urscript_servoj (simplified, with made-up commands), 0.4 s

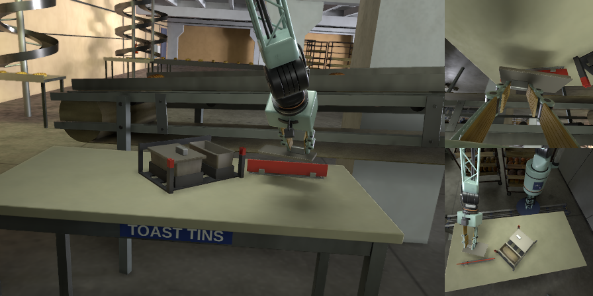R joints 50 51 100 -54 -27 32, 785 -708 142, 71 -28 -65, 36 93 0, 43. Torso joints 225. Base. Camera -323 -491 423, 96 1 -27, 3 -100 6
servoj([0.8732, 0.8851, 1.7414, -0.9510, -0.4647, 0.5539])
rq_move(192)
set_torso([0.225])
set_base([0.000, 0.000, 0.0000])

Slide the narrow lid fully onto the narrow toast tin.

servoj([0.7895, 0.8117, 1.9075, -0.4190, -0.4497, 0.2238])
rq_move(211)
